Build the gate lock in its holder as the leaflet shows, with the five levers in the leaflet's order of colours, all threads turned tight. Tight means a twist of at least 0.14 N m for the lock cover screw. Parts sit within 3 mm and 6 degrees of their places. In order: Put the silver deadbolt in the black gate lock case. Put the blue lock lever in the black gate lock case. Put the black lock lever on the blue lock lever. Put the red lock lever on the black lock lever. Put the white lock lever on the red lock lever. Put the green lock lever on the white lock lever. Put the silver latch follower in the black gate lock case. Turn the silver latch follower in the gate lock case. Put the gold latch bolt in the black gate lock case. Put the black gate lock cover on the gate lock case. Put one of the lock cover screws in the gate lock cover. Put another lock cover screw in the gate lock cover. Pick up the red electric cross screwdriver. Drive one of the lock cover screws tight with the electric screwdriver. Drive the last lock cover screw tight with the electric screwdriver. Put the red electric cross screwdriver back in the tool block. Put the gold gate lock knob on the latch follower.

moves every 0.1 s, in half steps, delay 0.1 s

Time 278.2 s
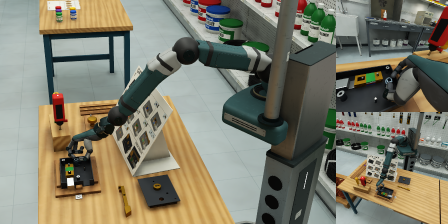C529 R422759622476585453411500545011t518528607i518563609m507543567e523653646

Rm499500506
Rm499501504
Rm500501503
hold
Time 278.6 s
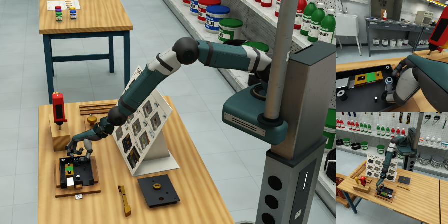C529 R422759622476585453411500545015t518526607i518567608m506544573e523654646

Rm500500501
Ri499501500
R501498502502498499500
R500498500509492496500i499502500
R498498501517486493500
R498498501520482491500
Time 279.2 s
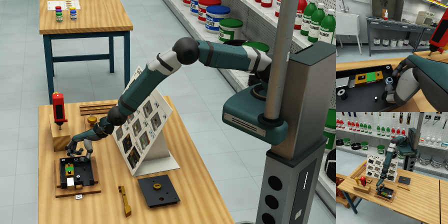C529 R422759622478586455410500543015t518526607i517567607m506544574e523653645

R498498501518482492500
R499498498511488495500i500499500
hold
hold
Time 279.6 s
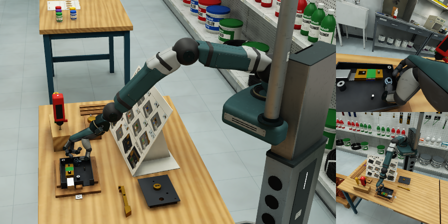C529 R422759622488592464405500532015t518526607i517568608m506544574e523654645

Rt499501500
Rt500505499i501495500
hold
Rt500504500
Ri500495500
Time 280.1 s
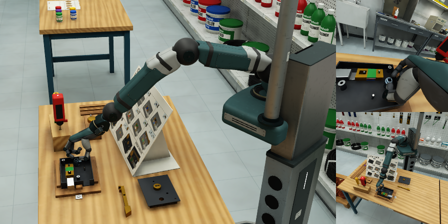C529 R422759622488592464405500532009t518530606i518564608m506544574e523654645

Rt500501500i500495500
Rt500502500i500495500
Rt500503500i500495500
Rt500504500i501495500
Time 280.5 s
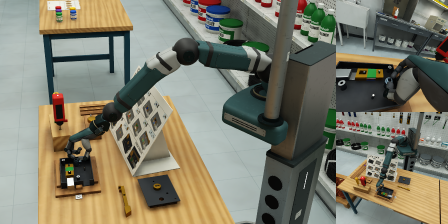C529 R422759622488592464405500532005t518532606i518559608m506544574e523654645

Ri501495500
Rt500500499i500499499
Rt500502498i500497498m500500498
Ri500497497m500500497
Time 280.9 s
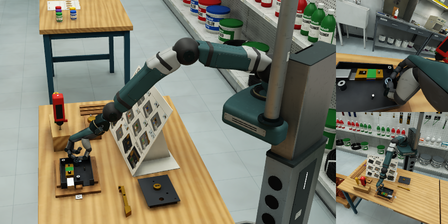C529 R422759622488592463405500532003t517532607i518557608m506544574e523654645

Rt501504498i501496498m500500497
Rm500500497
Rm500500497
Rm500500497
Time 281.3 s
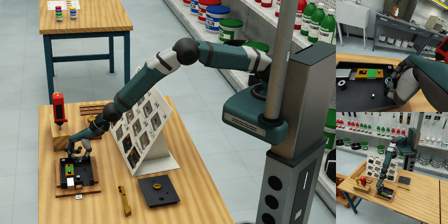C529 R422759622488592464405500532003t518533607i519558608m506544570e523654645

hold
Rm500500497
R501500502494506502500
R501502502487514505500
R503502501482518508500
